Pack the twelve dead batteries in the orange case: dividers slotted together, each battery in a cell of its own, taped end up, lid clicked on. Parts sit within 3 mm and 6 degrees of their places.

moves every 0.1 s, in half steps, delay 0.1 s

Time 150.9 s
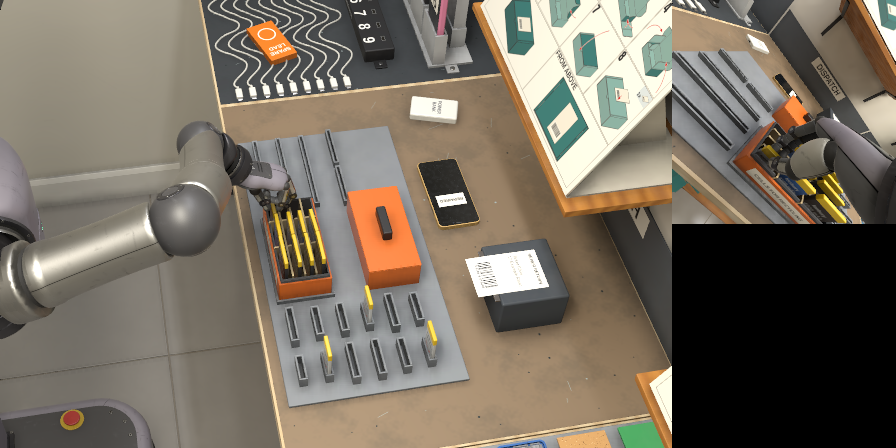C549 R481839553506600501598493520006t512532605i520550605m506551605r491532549e458764479

Rm499502500
Ri500501500
Ri499501500
Rm499500500
hold
Ri499500500
Rm499500500
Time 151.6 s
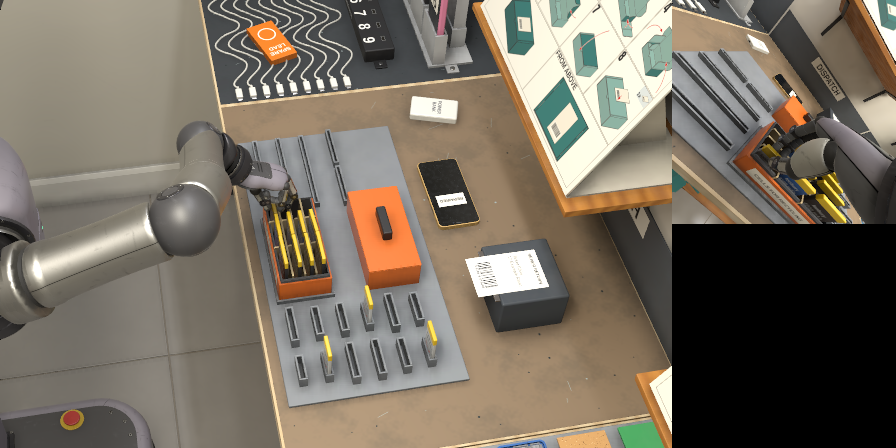C549 R481839553507600501598493520007t512533605i519552605m504552605r491532549e458764479

Ri499500500
R498490500i499500500
R498472500
R500456496
R502446488
R511454464e495482452
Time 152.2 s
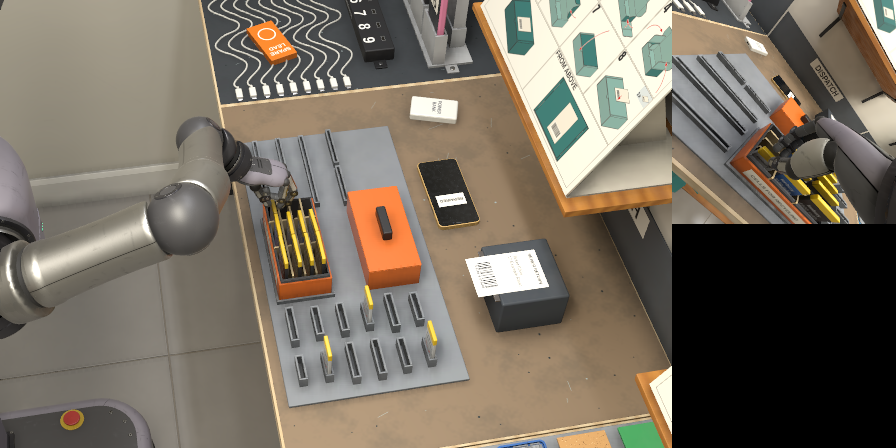C549 R481835553507600501598493520007t512533605i518552605m503552605r491532549e457762478

R522470433500500502500e498490426
R534486403e497498400
R539496385500500504500e493500386
R541500377498500504500e485504382
